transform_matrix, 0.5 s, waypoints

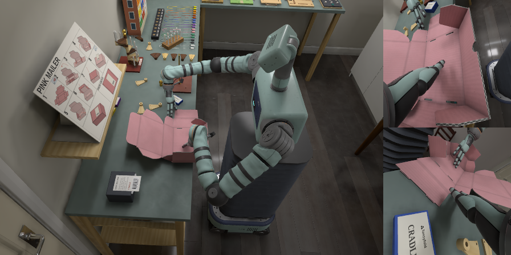R 500 -261 858, 0 -7 -100, -2 100 -7, 23, tips 47 87 62, 23 120 81, 4 127 89. L 345 81 879, -27 30 -92, -63 66 40, 25, tips 47 -87 63, 22 -121 81, 4 -129 86. Base. Camera 367 849 2042, 0 -63 -78, -100 -3 2
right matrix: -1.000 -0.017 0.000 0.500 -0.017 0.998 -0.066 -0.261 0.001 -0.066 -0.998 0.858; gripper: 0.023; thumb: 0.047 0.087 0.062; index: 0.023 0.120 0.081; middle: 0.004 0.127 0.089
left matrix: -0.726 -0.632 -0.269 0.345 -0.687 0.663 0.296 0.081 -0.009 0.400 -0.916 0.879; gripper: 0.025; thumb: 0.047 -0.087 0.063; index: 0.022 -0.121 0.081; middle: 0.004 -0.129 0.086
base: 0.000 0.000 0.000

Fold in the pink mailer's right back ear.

right matrix: -0.995 0.097 -0.013 0.452 0.098 0.985 -0.144 -0.214 -0.002 -0.145 -0.989 0.904; index: 0.023 0.119 0.082; middle: 0.004 0.129 0.085
left matrix: -0.728 -0.604 -0.325 0.342 -0.686 0.642 0.343 0.084 0.001 0.472 -0.881 0.869; gripper: 0.011; index: 0.022 -0.122 0.080; middle: 0.004 -0.112 0.100
